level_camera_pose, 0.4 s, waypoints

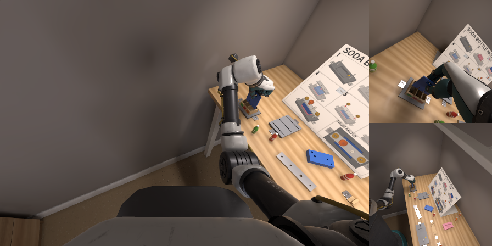R 306 520 485, 8 100 2, 91 -9 41, 0, tips 15 41 124, 24 54 125, 7 53 125, -10 43 56, -22 42 51. Base. Camera 615, 0 84 55, 100 0 0
R577630371508600502591491541000t500500500i500500500m500500500r500500500l500500500 B500500500

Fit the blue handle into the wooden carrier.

R576630371507600504590492543000t501515495i498494498m499491495l501499500
